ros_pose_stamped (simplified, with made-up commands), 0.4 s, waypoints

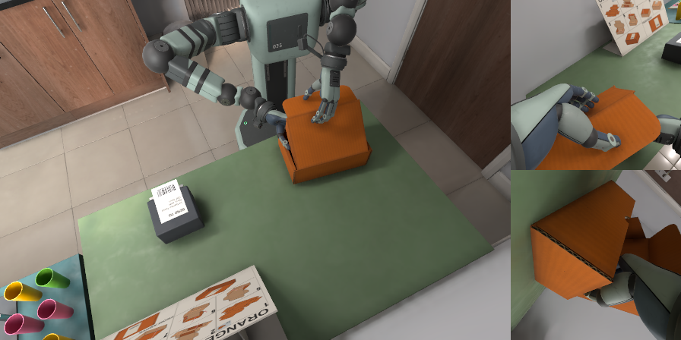R 564 -110 86, 97 -10 -23, 13 99 11, 2, tips 13 32 104, 19 45 105, 4 47 104, -10 55 101. L 522 -44 182, -11 -46 -88, -99 -3 14, 64, tips 13 -1 104, 18 -77 105, 3 -77 105, -11 -78 102. Base. Camera 1057 -263 821, -51 4 -86, 22 97 -9
right_pose: {position: {x: 0.5642, y: -0.1099, z: 0.0864}, orientation: {x: 0.086, y: 0.781, z: 0.004, w: 0.619}}
right_gripper: {position: 0.0019}
right_thumb: {thumb_x: 0.0127, thumb_y: 0.0317, thumb_z: 0.1037}
right_index: {index_x: 0.0190, index_y: 0.0450, index_z: 0.1046}
right_middle: {middle_x: 0.0036, middle_y: 0.0475, middle_z: 0.1035}
right_ring: {ring_x: -0.0102, ring_y: 0.0548, ring_z: 0.1012}
left_pose: {position: {x: 0.5219, y: -0.0437, z: 0.1823}, orientation: {x: 0.708, y: -0.663, z: 0.122, w: 0.211}}
left_gripper: {position: 0.0639}
left_thumb: {thumb_x: 0.0129, thumb_y: -0.0008, thumb_z: 0.1043}
left_index: {index_x: 0.0179, index_y: -0.0772, index_z: 0.1053}
left_middle: {middle_x: 0.0031, middle_y: -0.0774, middle_z: 0.1054}
left_ring: {ring_x: -0.0106, ring_y: -0.0776, ring_z: 0.1024}
base: {forward: 0.0000, left: 0.0000, turn_left: 0.000}

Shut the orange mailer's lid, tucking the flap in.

right_pose: {position: {x: 0.5650, y: -0.1104, z: 0.0853}, orientation: {x: 0.086, y: 0.781, z: 0.004, w: 0.619}}
right_gripper: {position: 0.0222}
right_thumb: {thumb_x: 0.0136, thumb_y: 0.0194, thumb_z: 0.1042}
right_index: {index_x: 0.0180, index_y: 0.0546, index_z: 0.1046}
right_middle: {middle_x: 0.0036, middle_y: 0.0545, middle_z: 0.1045}
right_ring: {ring_x: -0.0103, ring_y: 0.0615, ring_z: 0.1023}
left_pose: {position: {x: 0.5224, y: -0.0442, z: 0.1817}, orientation: {x: 0.708, y: -0.663, z: 0.121, w: 0.211}}
left_gripper: {position: 0.0641}
left_thumb: {thumb_x: 0.0128, thumb_y: -0.0016, thumb_z: 0.1044}
left_index: {index_x: 0.0179, index_y: -0.0774, index_z: 0.1053}
left_middle: {middle_x: 0.0031, middle_y: -0.0776, middle_z: 0.1054}
left_ring: {ring_x: -0.0106, ring_y: -0.0778, ring_z: 0.1024}
base: {forward: 0.0001, left: -0.0001, turn_left: 0.000}
